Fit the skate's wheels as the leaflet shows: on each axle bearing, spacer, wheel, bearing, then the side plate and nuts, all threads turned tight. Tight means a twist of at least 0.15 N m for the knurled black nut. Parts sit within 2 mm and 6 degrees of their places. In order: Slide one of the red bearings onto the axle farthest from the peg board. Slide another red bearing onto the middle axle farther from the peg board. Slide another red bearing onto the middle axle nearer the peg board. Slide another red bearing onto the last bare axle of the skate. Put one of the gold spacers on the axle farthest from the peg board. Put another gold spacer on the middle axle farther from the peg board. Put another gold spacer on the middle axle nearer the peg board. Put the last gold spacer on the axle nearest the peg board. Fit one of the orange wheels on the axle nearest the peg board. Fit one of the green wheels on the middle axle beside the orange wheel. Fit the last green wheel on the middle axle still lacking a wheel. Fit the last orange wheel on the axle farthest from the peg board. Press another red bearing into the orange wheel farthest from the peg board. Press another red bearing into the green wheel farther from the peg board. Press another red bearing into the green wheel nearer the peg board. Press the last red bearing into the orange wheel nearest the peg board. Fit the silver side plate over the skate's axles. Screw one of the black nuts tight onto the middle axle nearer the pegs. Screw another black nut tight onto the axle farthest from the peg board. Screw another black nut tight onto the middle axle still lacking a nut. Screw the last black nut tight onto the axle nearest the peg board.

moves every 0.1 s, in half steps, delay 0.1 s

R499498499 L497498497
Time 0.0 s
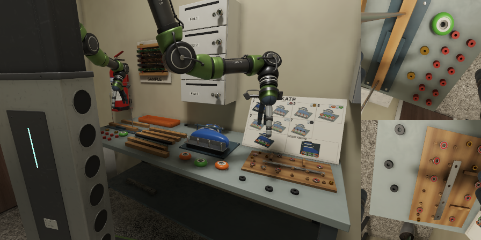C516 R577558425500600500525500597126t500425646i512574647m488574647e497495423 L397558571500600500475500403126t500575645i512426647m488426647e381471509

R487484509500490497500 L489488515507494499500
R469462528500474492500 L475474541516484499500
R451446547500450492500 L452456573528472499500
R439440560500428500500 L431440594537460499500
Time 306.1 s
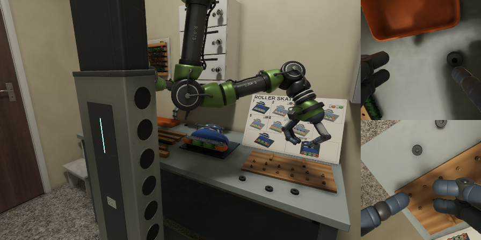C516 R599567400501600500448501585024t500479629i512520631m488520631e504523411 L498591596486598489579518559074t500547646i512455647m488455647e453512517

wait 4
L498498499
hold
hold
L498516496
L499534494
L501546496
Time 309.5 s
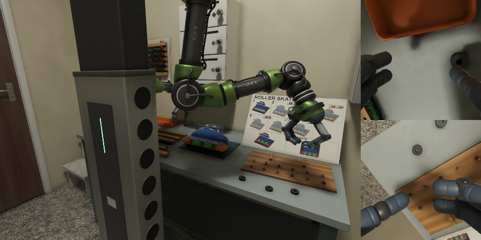C516 R599567400501600500448501585024t500479629i512520631m488520631e504523411 L496594593487599490579516559063t500541646i512460647m488460647e450515513

L485500493510506485500t500488500i500513500m500512500
L485500493510506485500t500496499i500504499m500503499
L487502494510504488500t500484495i500513496m500513497
L489504494508504491500t500498500i500502500m500502500
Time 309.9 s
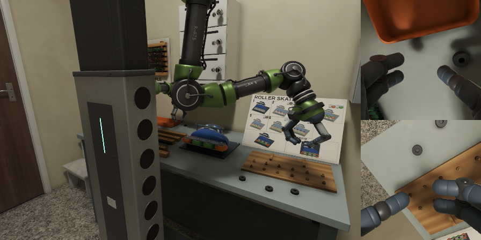C516 R598567400501600500448501585024t500479629i512520631m488520631e504523411 L494594592495600496582506557037t500528645i512473647m488473647e446518508

L493504496505502494500t500486497i500512498m500511498
Lt500503502i500499501m500499501
Lt500493499i500506499m500506499
Lt500506502i500496501m500497501
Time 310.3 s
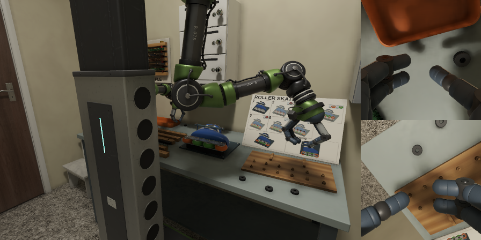C516 R599567400501600500448501585024t500479629i512520631m488520631e504523411 L493594591499600500583501556022t500519644i512480645m488480645e444519505

Lm500497501
Lt500509501i500493501m500494501
L501494498499500502500t500514501i500487501m500487501
L503490500497498503500t500520500i500480500m500480500
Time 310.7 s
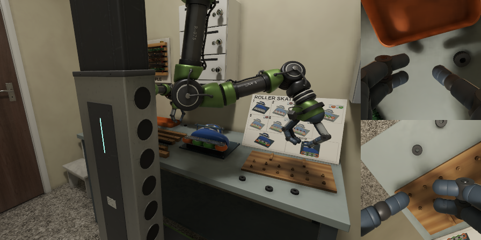C516 R599567400501600500448501585024t500479629i512520631m488520631e504523411 L493594591499600500583501556029t500523645i512477646m488477646e444519505

L506486502495498506500t500520500i500480500m500480500
L507486504492496509500
L511488506491496511500
L512488507491496514500
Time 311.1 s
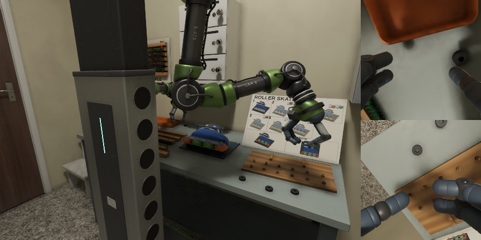C516 R599567400501600500448501585024t500479629i512520631m488520631e504523411 L494593592496600497582504557070t500544645i512457647m488458647e445518507

L514490509491496514500
L515492507493496512500
L512498507492496509500
L509500505495496506500
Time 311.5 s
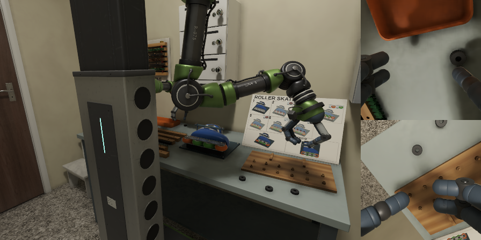C516 R599567400501600500448501585024t500479629i512520631m488520631e504523411 L496591593488599491580515558074t500547645i512455646m488455646e450515513

L506500502
hold
hold
hold
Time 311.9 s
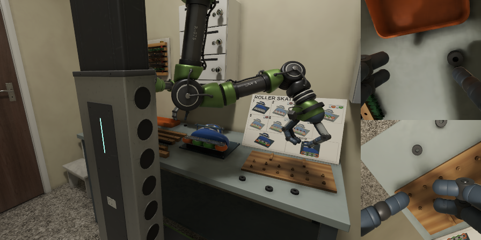C516 R599567400501600500448501585024t500479629i512520631m488520631e504523411 L497591594486598489579518559074t500547645i512455646m488455646e452514515

L498518499
L498536499
L498548499500502500500
L500544500
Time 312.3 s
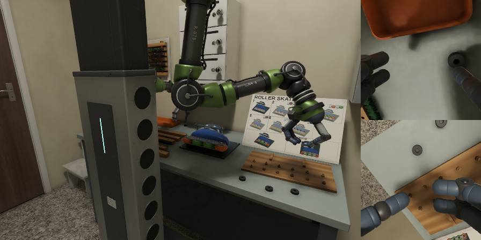C516 R599567400501600500448501585024t500479629i512520631m488520631e504523411 L497596594486598489579518559074t500547645i512455646m488455646e452513516

L498534499
L498524499
L498512496
L495508491
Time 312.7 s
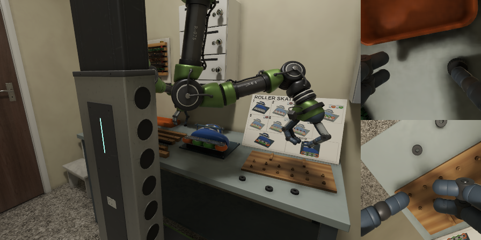C516 R599567400501600500448500585024t500479629i512520631m488520631e504523411 L498600594487599490579517559073t500545645i512455646m488455646e453512518

L493508486t500502501
L494508485
hold
L496506486497500503500
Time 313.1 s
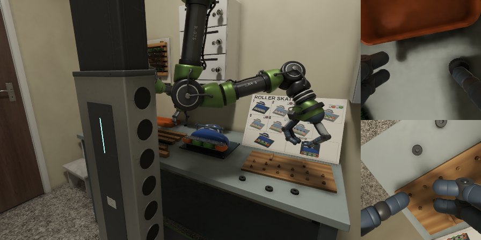C516 R598567400501600500448501585024t500479629i512520631m488520631e504523411 L497600593488599491579516559075t500547645i512455646m488455646e452513516

L496496489
L498482490
L497466495t500499500
L498456499t500499500
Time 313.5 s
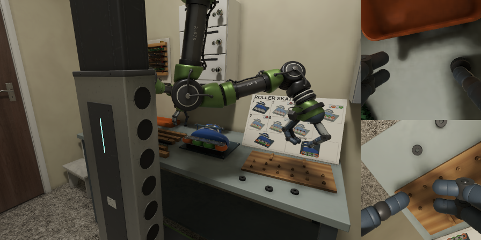C516 R599567400500600500448501585024t500479629i512520631m488520631e504523411 L497599592487599490579517559075t500548646i512455646m488455646e452514515

L497466497
hold
L498492499
hold
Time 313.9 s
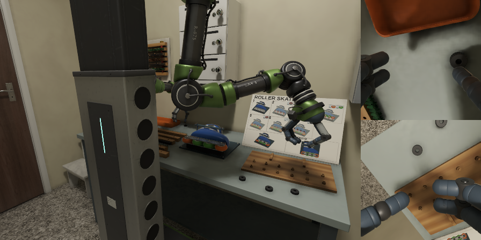C516 R598567400501600500448501585024t500479629i512520631m488520631e504523411 L497594592486598490579517559075t500547646i512455646m488455646e451515513

hold
L497498497501500498500t500496500i500504500m500505500
L494498495503502497500t500489500i500512500m500512500
L489496494505502494500t500488500i500512500m500512500
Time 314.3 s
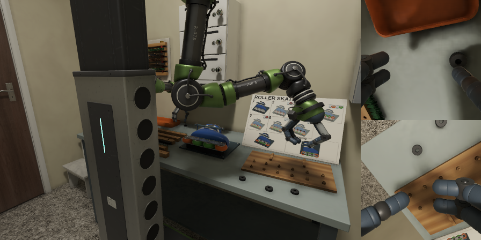C516 R599567400500600500448501585024t500479629i512520631m488520631e504523411 L497594592486599490579517559071t500545646i512456646m488457646e451514513

L489496494508504491500t500488500i500512500m500512500
L488498493507504488500t500488500i500512500m500512500
L488500493509506486500t500494500i500504500m500503500
L487500494509504486500t500490498i500508499m500507499
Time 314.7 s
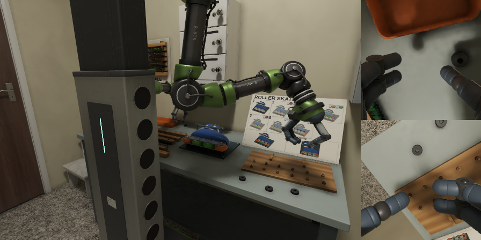C516 R599567400501600500448501585024t500479629i512520631m488520631e504523411 L495594591491599494581511558042t500530646i512471647m488472647e448517510

L488500495509504489500t500496500i500503500m500503500
L491502495508504491500t500496500i500505500m500505500
L494504495506504492500t500492498i500506499m500506499
Lt500479492i500516495m500516495
